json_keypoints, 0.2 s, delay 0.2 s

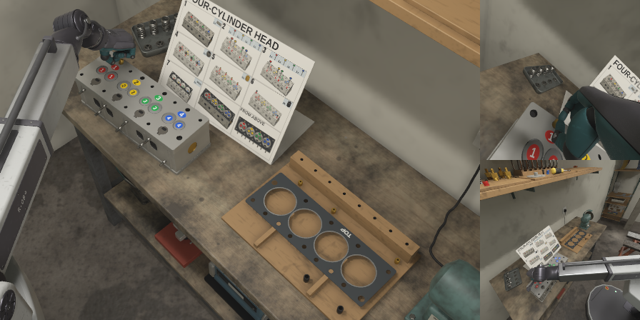R 561 609 121, 0 0 -100, 97 25 0, 0, tips 17 40 103, 20 52 102, 7 33 77, -8 29 70, -17 31 62. Base. Camera 266 -555 1274, 29 51 -81, 87 -50 0
{"arm": {"points": [560.3, 608.8, 241.0, 551.2, 606.3, 120.9, 570.5, 611.4, 121.0], "thumb": [17.2, 40.4, 103.3], "index": [19.9, 52.3, 101.6], "middle": [6.8, 33.1, 76.8], "ring": [-8.2, 29.3, 69.7], "little": [-17.3, 30.7, 61.9]}, "base": [0.0, 0.0, 0.000]}

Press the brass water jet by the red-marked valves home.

{"arm": {"points": [560.3, 608.9, 240.9, 547.8, 605.6, 120.9, 573.9, 612.4, 121.0], "thumb": [17.6, 28.2, 105.4], "index": [17.8, 66.4, 104.8], "middle": [6.4, 34.4, 85.0], "ring": [-8.2, 30.7, 74.3], "little": [-17.4, 32.6, 70.4]}}
